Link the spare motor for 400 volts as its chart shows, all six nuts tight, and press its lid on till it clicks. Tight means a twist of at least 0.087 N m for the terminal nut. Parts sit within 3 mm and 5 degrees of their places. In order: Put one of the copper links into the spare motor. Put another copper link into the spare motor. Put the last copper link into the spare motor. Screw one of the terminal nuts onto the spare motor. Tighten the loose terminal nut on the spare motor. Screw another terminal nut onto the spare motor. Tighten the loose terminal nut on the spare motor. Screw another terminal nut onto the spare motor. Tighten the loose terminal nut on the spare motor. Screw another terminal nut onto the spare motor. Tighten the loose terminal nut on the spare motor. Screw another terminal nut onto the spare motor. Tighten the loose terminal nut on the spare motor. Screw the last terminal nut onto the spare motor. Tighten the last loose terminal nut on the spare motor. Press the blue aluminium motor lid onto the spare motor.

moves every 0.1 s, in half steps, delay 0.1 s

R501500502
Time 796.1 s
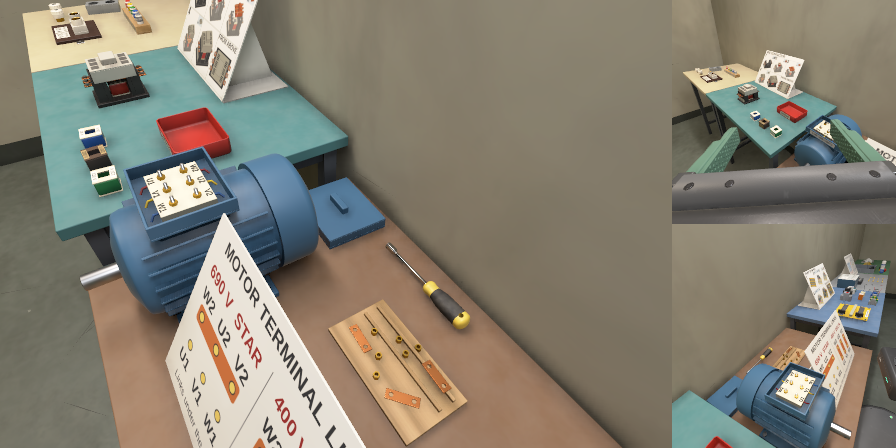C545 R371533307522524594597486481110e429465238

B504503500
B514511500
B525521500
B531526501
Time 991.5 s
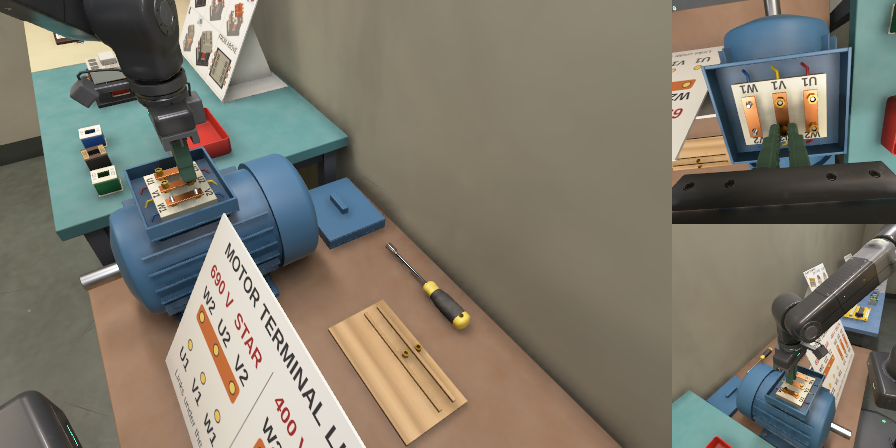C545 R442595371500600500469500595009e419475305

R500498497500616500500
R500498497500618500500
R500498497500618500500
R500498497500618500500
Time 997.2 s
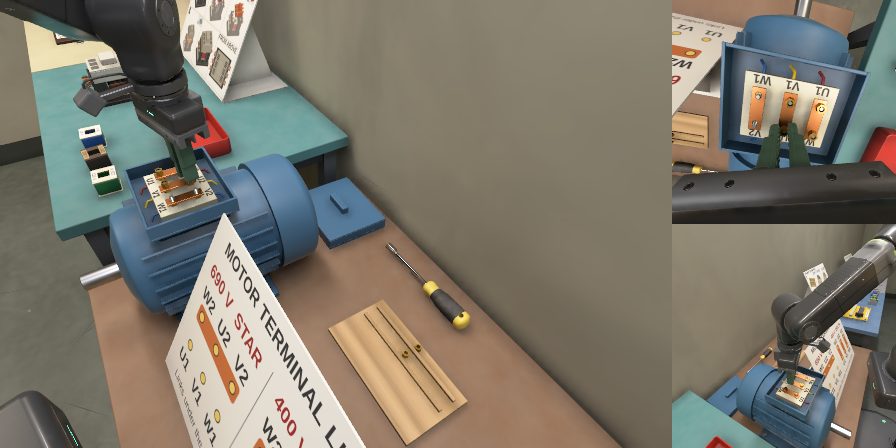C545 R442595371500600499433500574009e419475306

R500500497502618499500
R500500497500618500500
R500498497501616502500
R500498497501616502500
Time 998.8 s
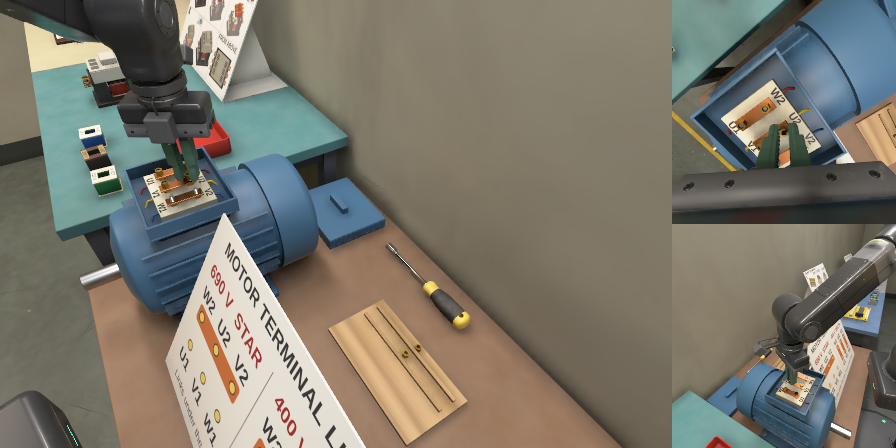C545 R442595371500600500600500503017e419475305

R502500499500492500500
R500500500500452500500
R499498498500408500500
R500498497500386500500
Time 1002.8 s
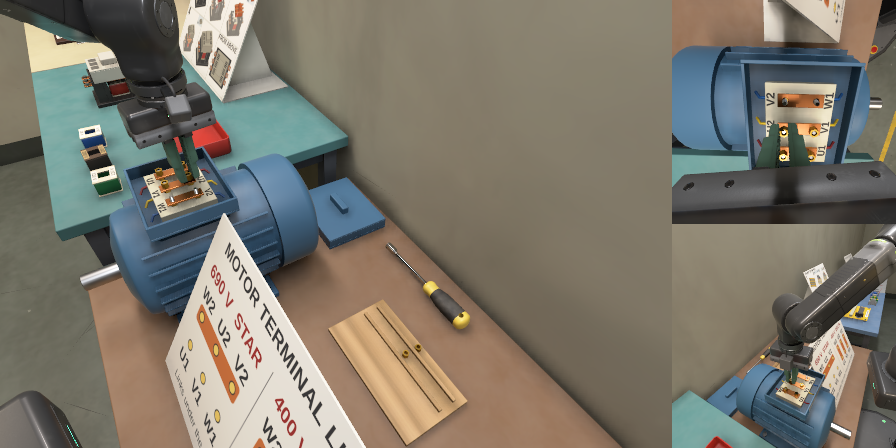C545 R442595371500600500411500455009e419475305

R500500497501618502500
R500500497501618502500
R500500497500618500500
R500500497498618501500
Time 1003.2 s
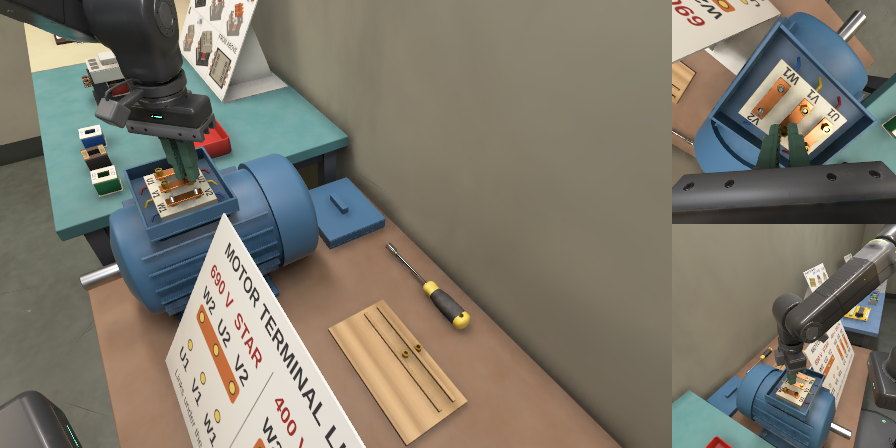C545 R442595371500600500409500541009e419475305

R500500497501618502500
R500500497501618502500
R500500497500616500500
R500500497500616500500
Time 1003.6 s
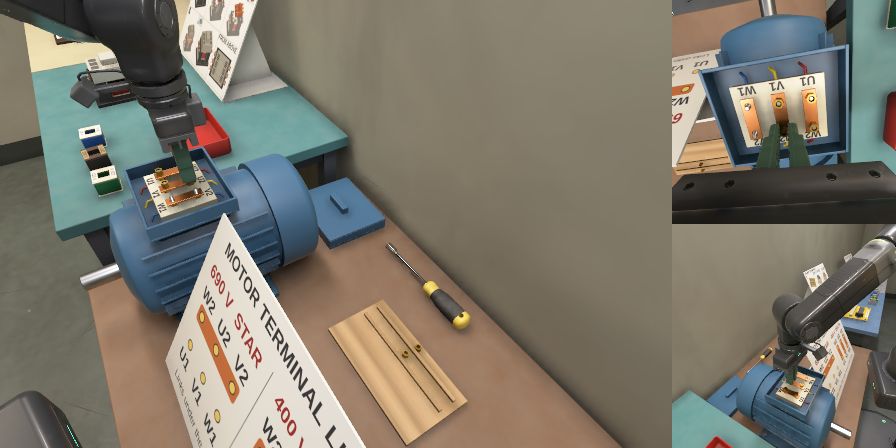C545 R442595371500600500473500596009e419475306

R500500497500618500500
R500500497500618500500
R500500497500618500500
R500500497501618502500
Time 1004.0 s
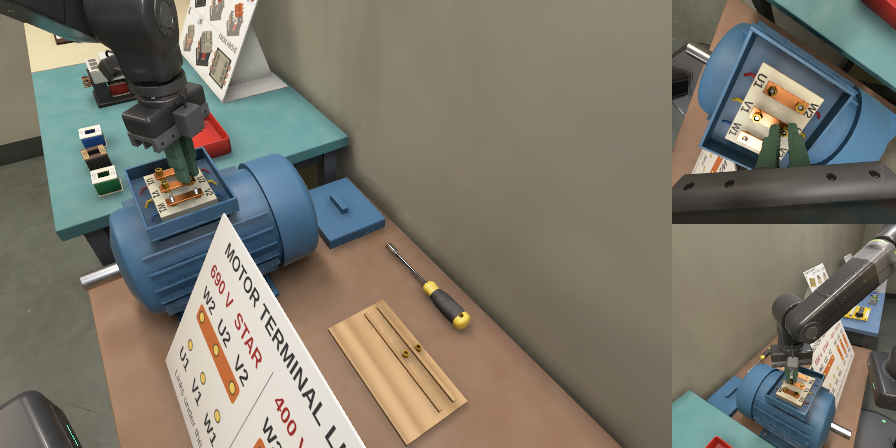C545 R442595371500600500557500582009e419475306

R500500497501616502500
R500500497500616500500
R503500498498608501510
R503498498500568503507
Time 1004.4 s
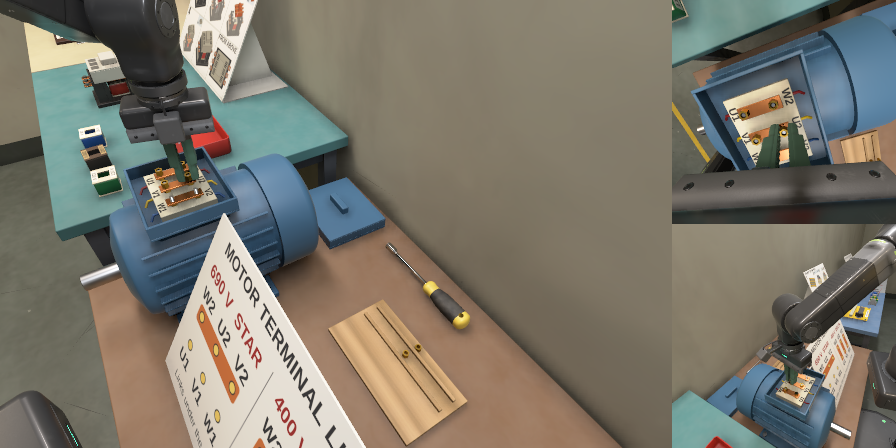C545 R442595371500600500599501512009e419475306

hold
R503498498502504499500
R500498497500492497500
R498498497500452497500
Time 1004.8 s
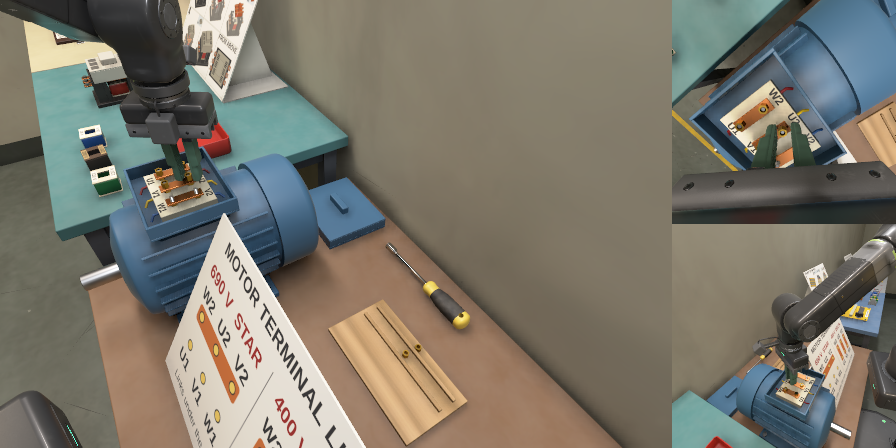C545 R443595371500600500600500503016e419475306

R499500498500410500500
R499500498500388500500
R500498497500384500500
R500498497500382500500
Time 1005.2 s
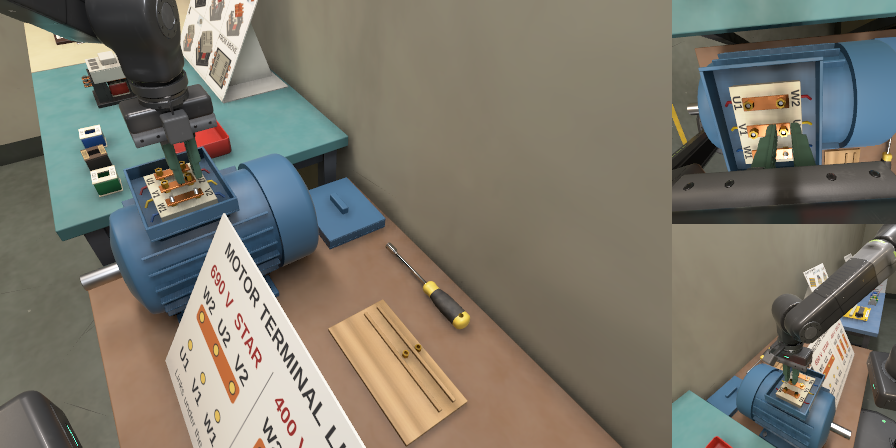C545 R442595371500600500571500571016e419475306

R500498497500382500500
R499500498500382500500
R499498498500384500500
R502498499500384500500
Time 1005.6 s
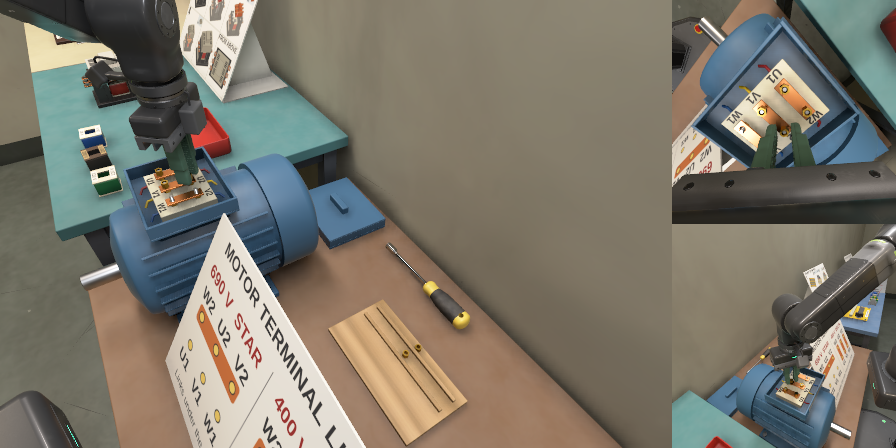C545 R442595371500600500491500600016e419475306

R500498497500382500500
R500500497500382500500
R500500497500384500500
R500498497500384500500
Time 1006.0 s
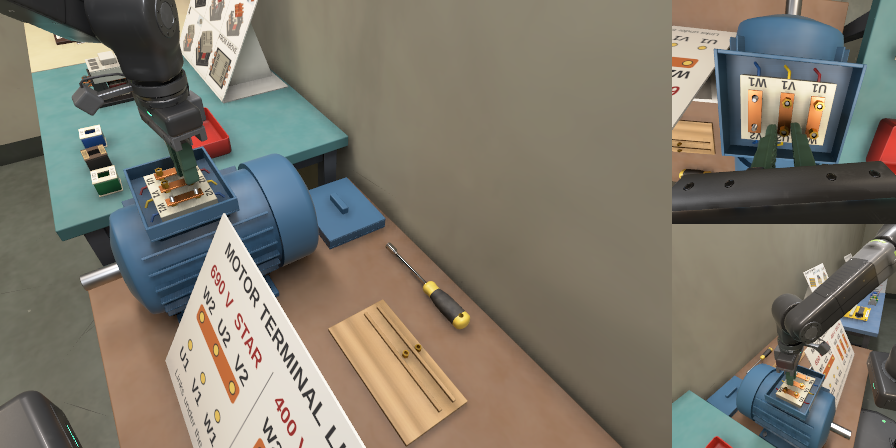C545 R442595371500600500418500557016e419475306

R500498497500382500500
R500498497500382500500
R500500497500384500500
R499498498500384500500
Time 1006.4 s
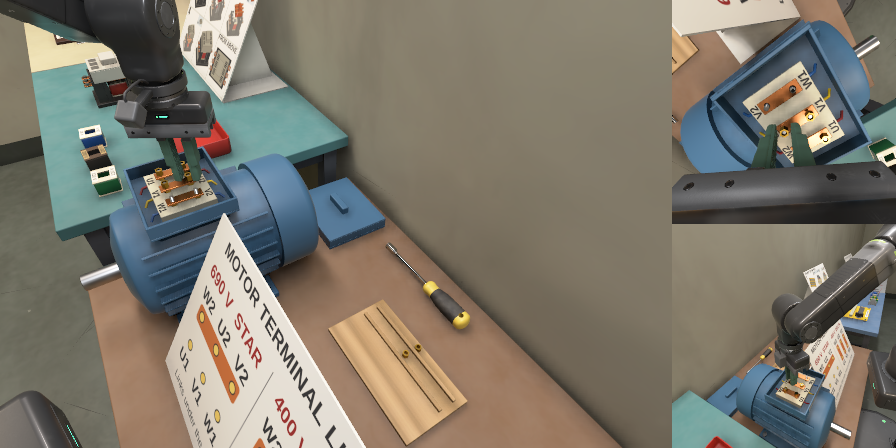C545 R442595371500600500404500474016e419475306

R499498498500384500500
R502498499500382500500
R502500499500382500500
R500500497500384500500
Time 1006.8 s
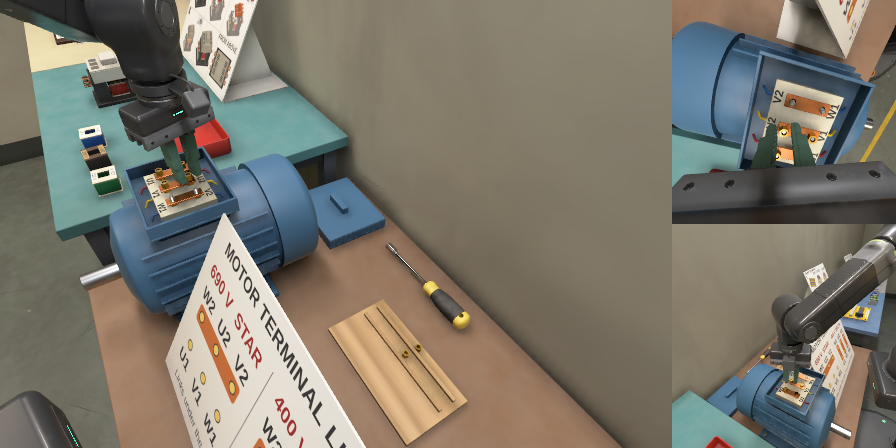C545 R442595371500600499458499409016e419475306

R500498497502384499500
R500498497503382500500
R500498497500390500484
R500498497500432500500
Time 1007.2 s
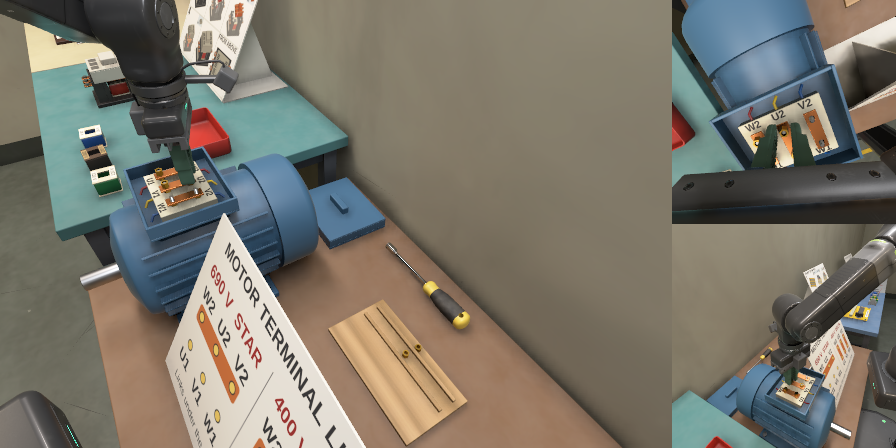C545 R442595371500600500541500409016e419475306

R499498498500476500500
hold
R500498497500500500500
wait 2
R500498497500546500500
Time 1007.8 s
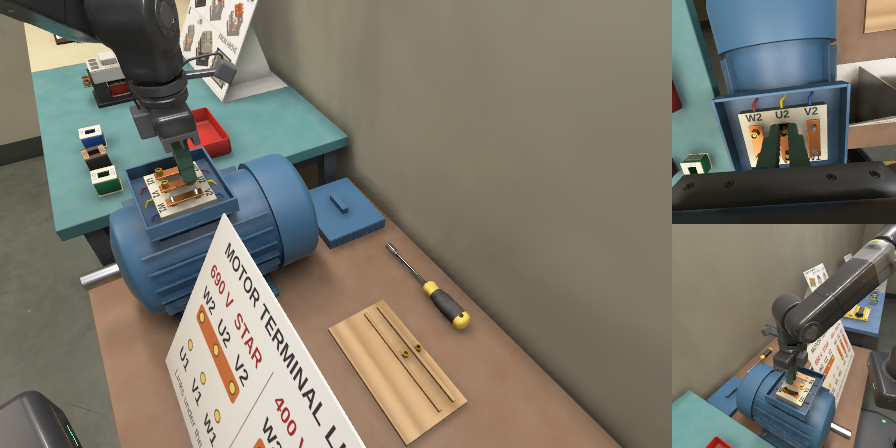C545 R442595371500600500551500414009e419475306

R500500497500592500500
R500498497500610500500
R500498497500612500500
R500498497500612500500
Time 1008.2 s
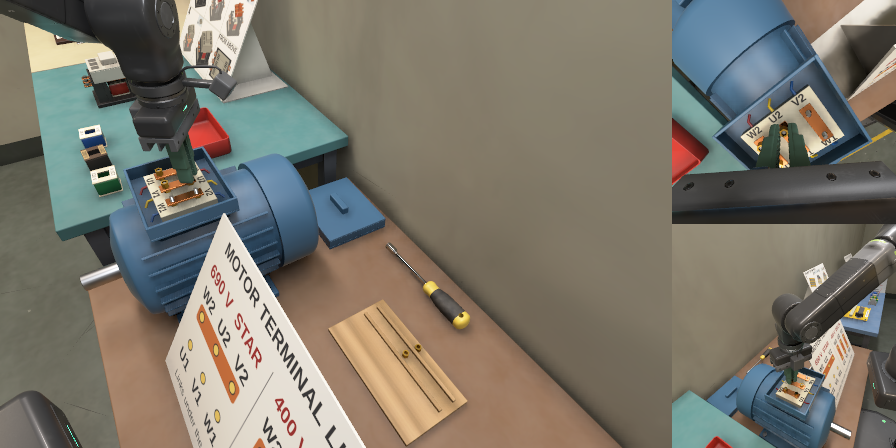C545 R442595371500600500489500401009e419475306

R500498497500610500500
R500500497500610500500
R500500497500612500500
R500500497500612500500
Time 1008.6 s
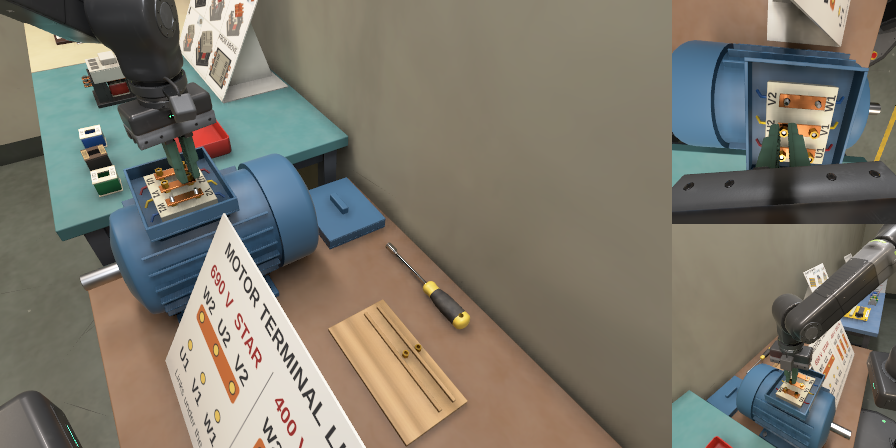C545 R442595371500600500413500450009e419475306

R500500497501612502500
R500500497501612502500
R500500497500610500500
R500500497500610500500
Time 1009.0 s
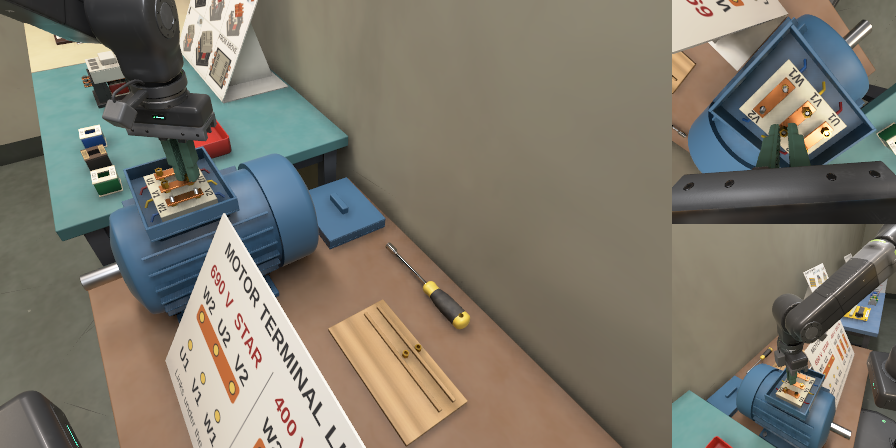C545 R442595371500600500402500520009e419475306

R502500499500612500500
R502500499500612500500
R502500499500612500500
R502500499501610502500
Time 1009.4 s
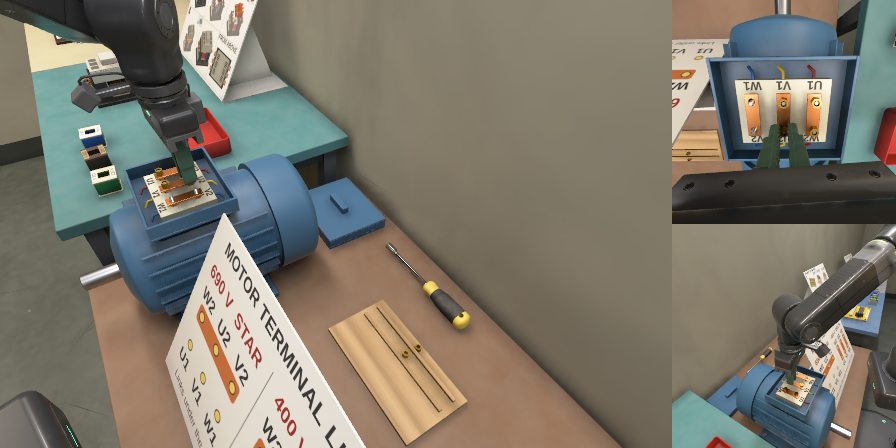C545 R442595371500600500458500591009e419475306

R502500499501610502500
R500500497500612500500
R500500497500612500500
R500500497500612500500
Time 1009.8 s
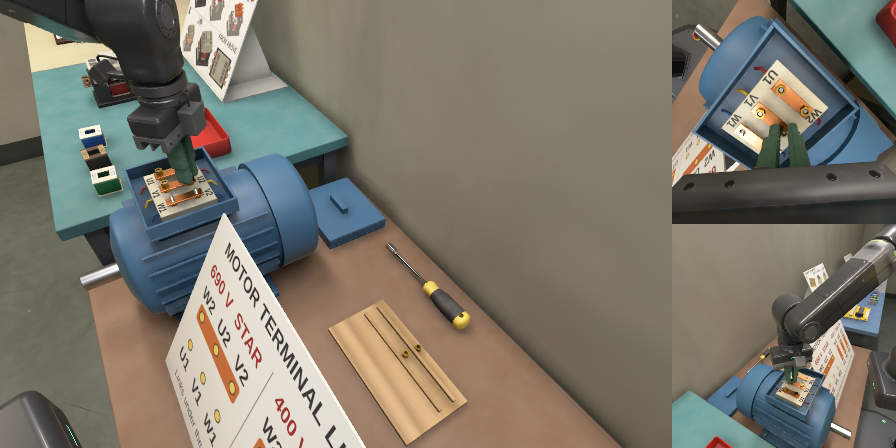C545 R442595371500600500539500592009e419475306

R500500497500608500500
R500500497500594500500
R500498497500580500500
R500498497500566500500
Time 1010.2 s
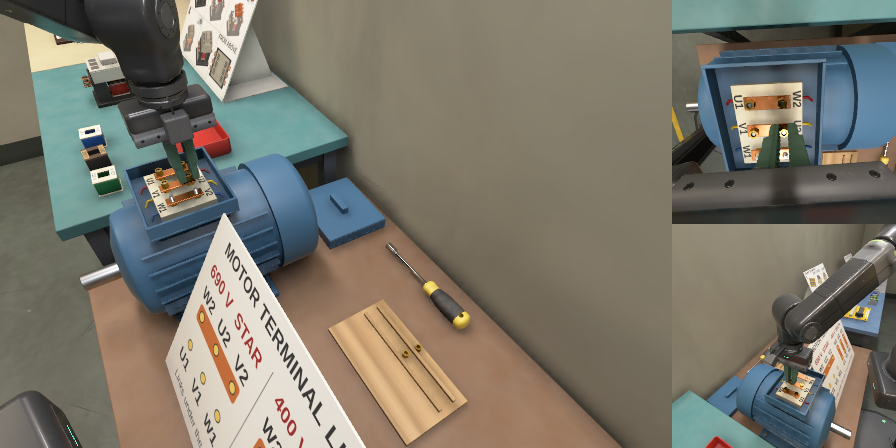C545 R442595371500600500589500545009e419475306

R500498497500556500500
R500498497500548500500
R500498497500538500500
R500498497500522500500
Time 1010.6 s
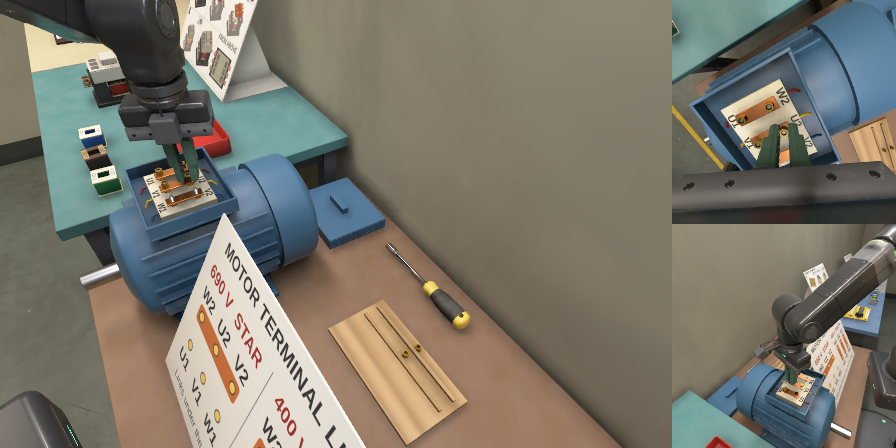C545 R442595371500600500599500511010e419475306

hold
hold
R502498499500502500510
R502498499500500500506
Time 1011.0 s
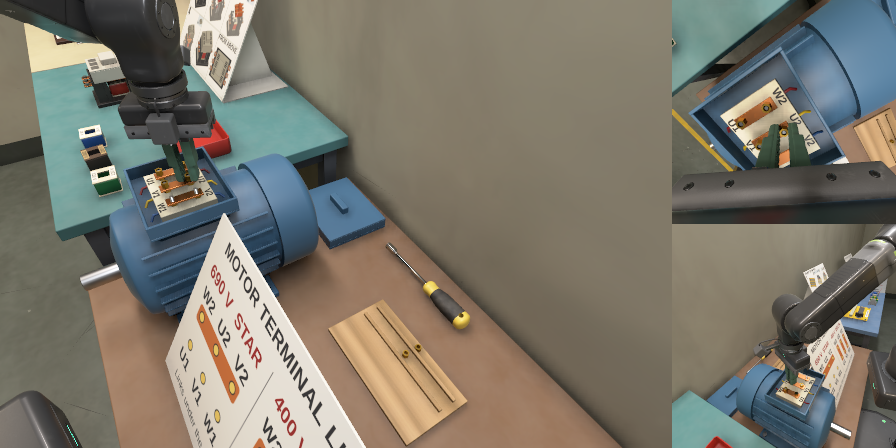C545 R442595371500600500600500508010e419475306

hold
R500500497
hold
hold
